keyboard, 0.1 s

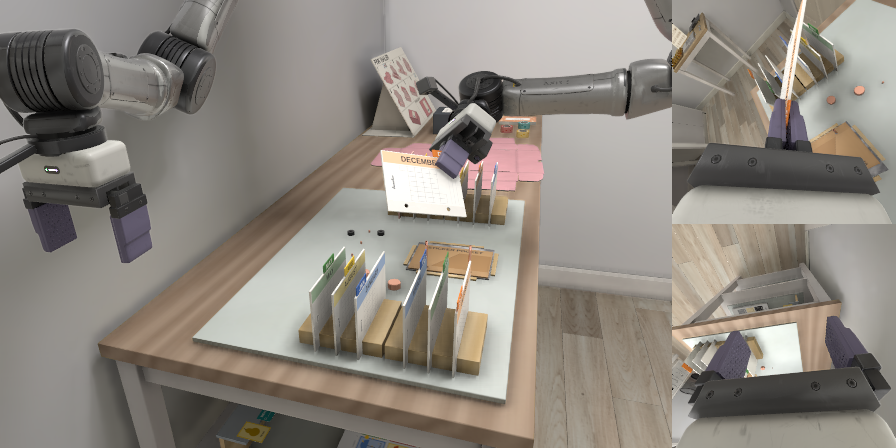R -269 219 492, 0 100 0, -94 0 34, 94. L 159 250 770, -49 45 -75, -43 63 65, 3. Base. Camera 1224, -2 40 92, 100 6 0

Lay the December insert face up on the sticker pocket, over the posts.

L> d9 f7 w8 k3 e3 l1 x3
